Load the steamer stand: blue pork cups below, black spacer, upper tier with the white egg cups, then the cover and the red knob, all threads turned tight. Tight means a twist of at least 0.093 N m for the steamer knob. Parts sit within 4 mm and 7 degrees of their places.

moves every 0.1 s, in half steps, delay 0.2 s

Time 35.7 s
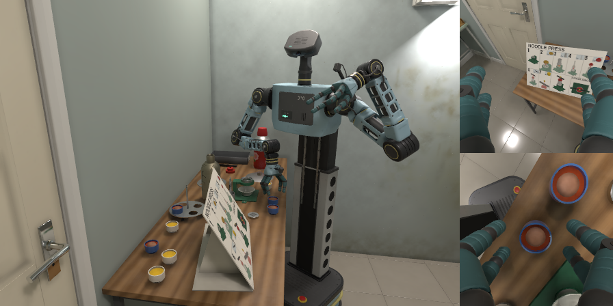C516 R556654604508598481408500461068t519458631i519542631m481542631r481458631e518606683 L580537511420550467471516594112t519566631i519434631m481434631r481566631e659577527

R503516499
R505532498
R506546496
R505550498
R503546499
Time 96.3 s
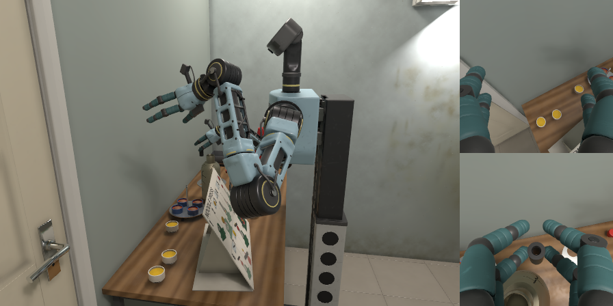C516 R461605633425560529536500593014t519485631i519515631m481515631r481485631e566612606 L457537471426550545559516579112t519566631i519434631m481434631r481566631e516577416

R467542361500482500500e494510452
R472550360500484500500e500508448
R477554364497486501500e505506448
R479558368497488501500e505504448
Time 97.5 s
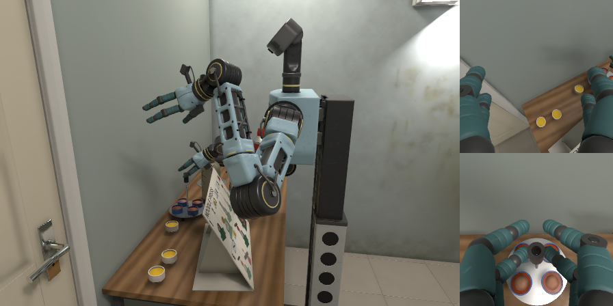C516 R450621586421560515519500598014t519485631i519515631m481515631r481485631e564614588 L458537471426550546559516579112t519566631i519434631m481434631r481566631e516577416

hold
Rm500477490
hold
R503498503
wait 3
R504506502
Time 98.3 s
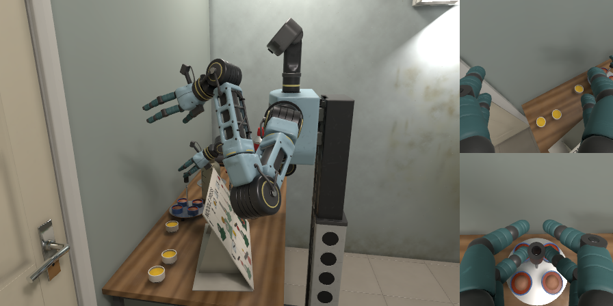C516 R450621586421560515519500598014t519485631i519515631m481515631r481485631e564614588 L458537471426550546559516579112t519566631i519434631m481434631r481566631e516577416

R504514502m500477489
R504520502
R503522503
R503524503
R501526503
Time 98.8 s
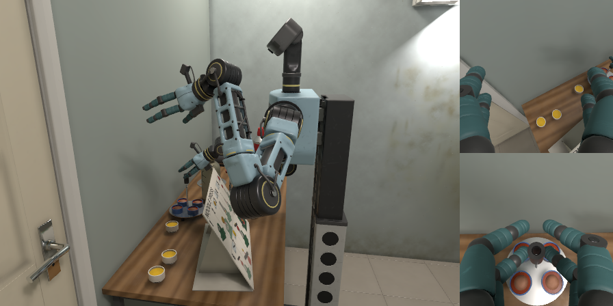C516 R450623586421560515519500598014t519485631i519515631m481515631r481485631e565614588 L458537471426550546559516579112t519566631i519434631m481434631r481566631e516577416

R502536501r500524489
R502546501
R504562502e513500505
R504572502
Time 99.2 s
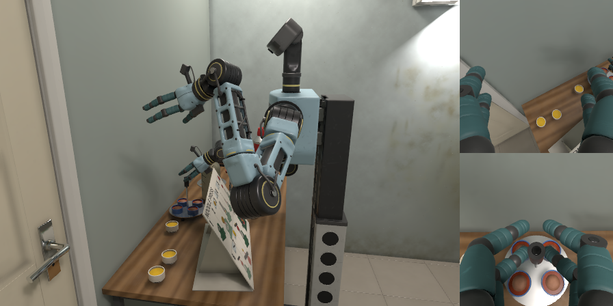C516 R450628586421560515519500598014t519485631i519515631m481515631r481485631e567614588 L457537471426550546559516579112t519566631i519434631m481434631r481566631e516577416

R504580502
R502584501
R502582501
R504578502
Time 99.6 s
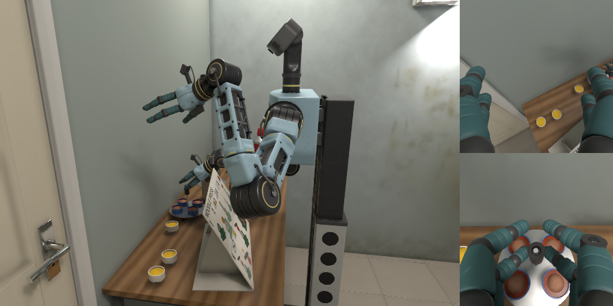C516 R450639586421560516519500598014t519485631i519515631m481515631r481485631e569614588 L458537471426550546559516579112t519566631i519434631m481434631r481566631e516577416

R504564502
R504548502t500494500i500506500m500483490r500518490e499500502
R502530501t500486500i500514500m500492493r500509493
Rm500495494r500506494
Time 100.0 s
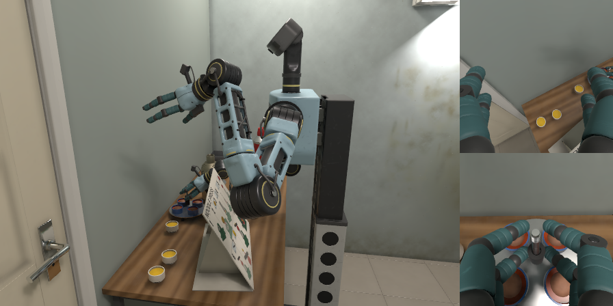C516 R450652586421560515519500598014t519485631i519515631m481515631r481485631e569614587 L457537471426550546559516579112t519566631i519434631m481434631r481566631e516577416

Rm500497495r500504495
Rm500499497r500502497
Rm500501499r500500498
Rm500503500r500498500
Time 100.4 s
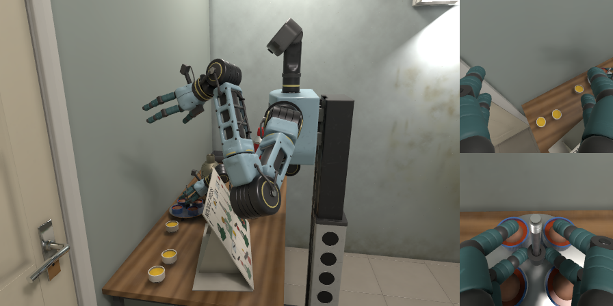C516 R449655586421560515519500598041t519471631i519528631m481517627r481484628e569614587 L457537471426550546559516579112t519566631i519434631m481434631r481566631e516577416

Rm500505502r500496501
Rm500507503r500494502
Rm500509503r500491503
Rm500507503r500491503
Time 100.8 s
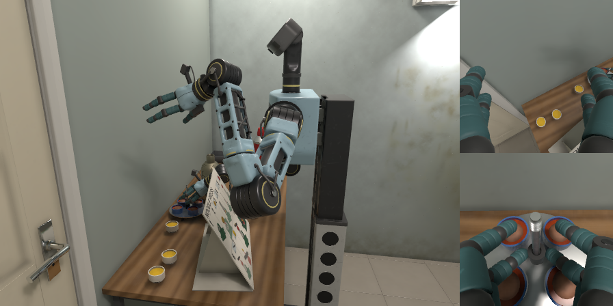C516 R450655586421560515519500598042t519471631i519529631m481520628r481481628e569614587 L458537471426550546559516579112t519566631i519434631m481434631r481566631e516577416

R502500501m500505502
Rm500503501
hold
hold
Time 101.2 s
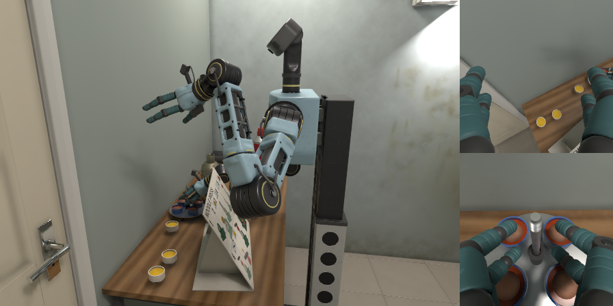C516 R450655586421560515519500598042t519471631i519529631m481528631r481472631e569614587 L457537471426550546559516579112t519566631i519434631m481434631r481566631e516577416

R502494501 L504494502
R502482501e500482500 L504480502e500482500
R502464501e500464500 L504464502e500464500
R501450503e499448502 L503450503e502452501
R503450503e500448500 L503450503e501452503
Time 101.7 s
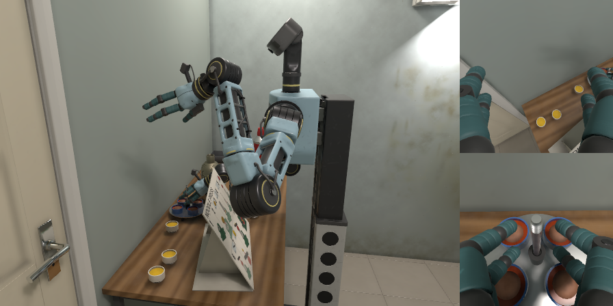C516 R450652586421560515519500598042t519471631i519529631m481529631r481471631e569612587 L457535471426550546559516579112t519566631i519434631m481434631r481566631e516575416

R503462503e500460500 L503462503e501464503
hold
hold
R502498501
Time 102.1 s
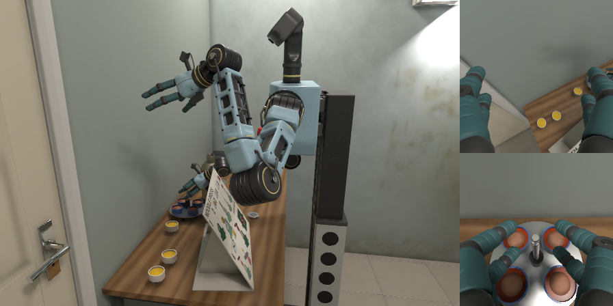C516 R450646586421560515519500598042t519471631i519529631m481529631r481471631e569605587 L458528471426550546559516579112t519566631i519434631m481434631r481566631e516568416

hold
hold
R502472501
R501444503
R503406508
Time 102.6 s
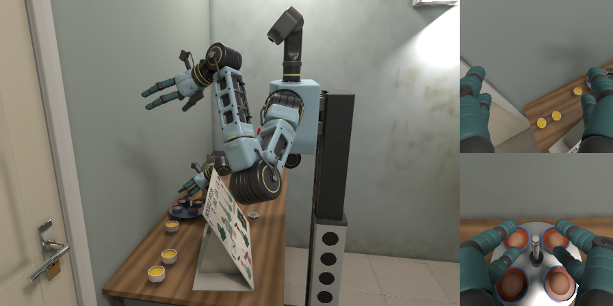C516 R450645586421560515519500598042t519471631i519529631m481529631r481471631e569605587 L457528471426550546559516579112t519566631i519434631m481434631r481566631e516568416

R504384517e495502522
R507370531499500497500e485502531
R509368547498500495500m500499500r500501500e476502537
R512380570498502490500t500505499i500493499m500493499r500507499e469498543
